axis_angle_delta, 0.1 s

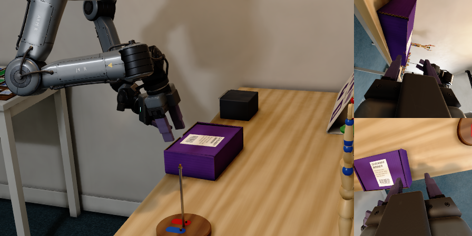R 268 -190 157, 25 11 -96, -8 -99 -14, 60. L 155 37 105, 86 -51 -8, 7 -4 100, 59. Base. Camera 809 -1534 730, -34 87 -35, 94 35 -5

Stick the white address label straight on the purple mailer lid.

right position: 0.3 -1.5 0.3; rotation: -0.45 0.84 -0.31 0.1
left position: 0.1 -0.2 0.0; rotation: -0.55 -0.67 0.51 0.4
base: 0.0 0.0 0.0
